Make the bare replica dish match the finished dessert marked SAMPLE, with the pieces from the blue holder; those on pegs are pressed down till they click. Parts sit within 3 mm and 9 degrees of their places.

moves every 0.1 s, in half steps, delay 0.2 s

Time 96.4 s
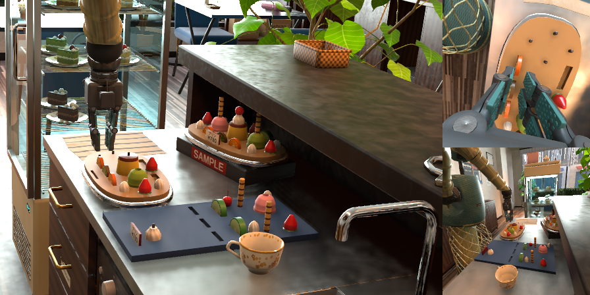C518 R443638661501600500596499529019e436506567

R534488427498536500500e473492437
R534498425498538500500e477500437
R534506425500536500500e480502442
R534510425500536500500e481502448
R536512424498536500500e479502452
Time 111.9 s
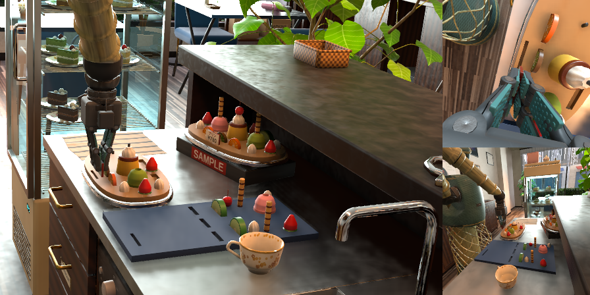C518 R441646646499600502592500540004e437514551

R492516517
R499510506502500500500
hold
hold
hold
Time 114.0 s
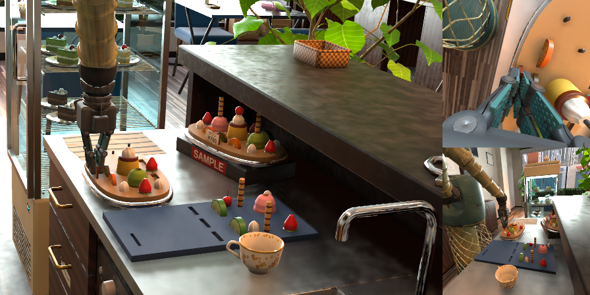C518 R439652652499600504592500540004e440515559

Re504496526
hold
hold
hold
R500504500500500500510
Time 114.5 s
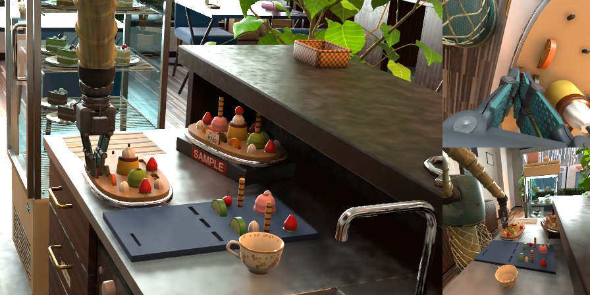C518 R439653652501600500592499540004e441515563

R500504500500500500507
hold
R500498500
hold
R500498500
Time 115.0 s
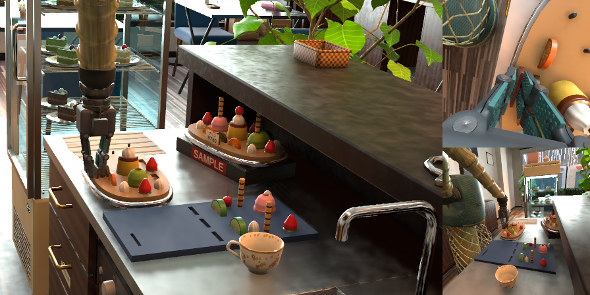C518 R439653652501600500592499540013e441515563

R500496500
R500482502
R500468500
R502454498500502500500
R509446491500506500500e477480465
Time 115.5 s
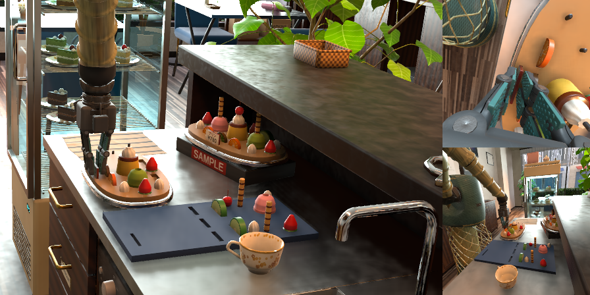C518 R439651652501600500592499540013e440514563

R527448476500514500500e475486447
R547456461500522502527e473492437
R564466449500530502500e475500433
R571476442502536500500
R577484441502538500500
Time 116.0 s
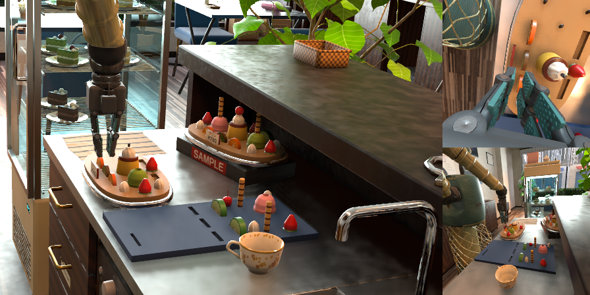C518 R447637645500600501596500527023e433509551

R577488445502536500500
R582490446500536500500e489512461
R582492448500538500500e493516467
R582496452502538498500e497514478
R585496454502536498500e498510484
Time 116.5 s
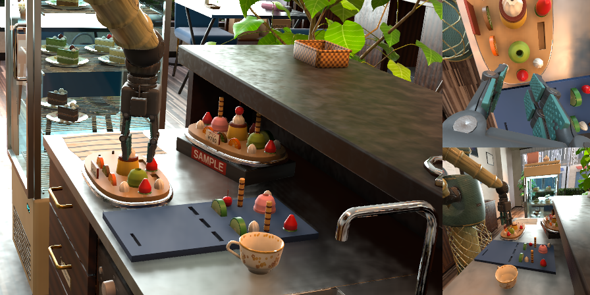C518 R471633628500600503599500488040e428512534

R587494456500536498500e501510490
R587496458500536498500
R588496462502536498500
R588496464502538498500
R588498466500538498500e517514510
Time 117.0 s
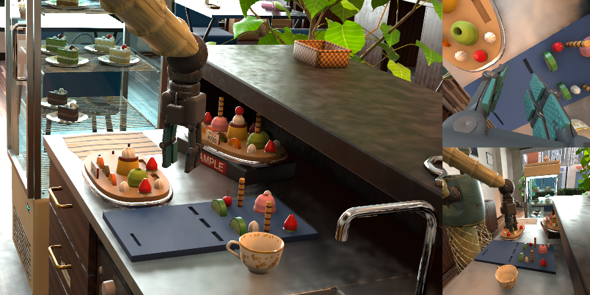C518 R492632616502600504591500458040e428515531

R591500469500536498500e522520515
R593504473502536498500e523518523
R593506475501536496500e526518529
R594508479499536496500e531522532
R592512481499538496500e535528538
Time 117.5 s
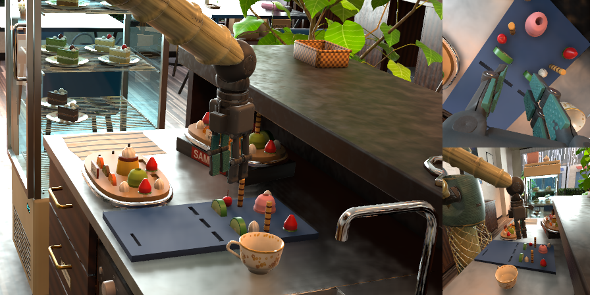C518 R520632607505600504567500426040e435521536

R593522483501536496500
R589530488501532496500
R574540492500526498500
R552544497500520498500
R530542500499512496500
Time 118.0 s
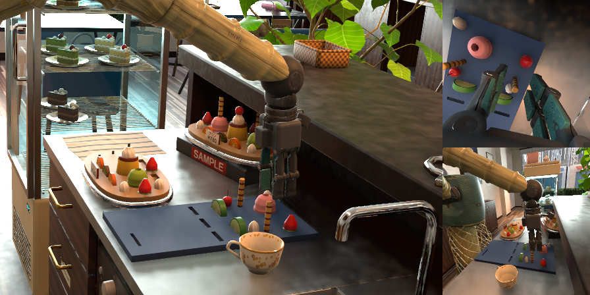C518 R544639602507600503541500409040e445531547

R514532502
R503518504
hold
hold
hold
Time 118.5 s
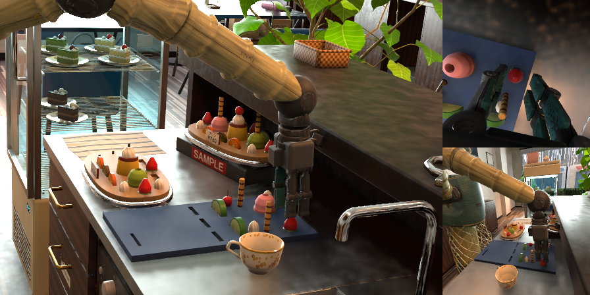C518 R549646602508600503536499407040e448536551

hold
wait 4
R500516502e506514497
R500532502
R502540502
R504536501
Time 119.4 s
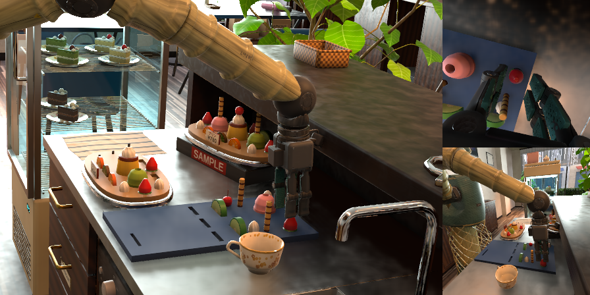C518 R549648602509600503536499407040e449538551

R502524502
R500514502
hold
R498500500
R498498500500500500474
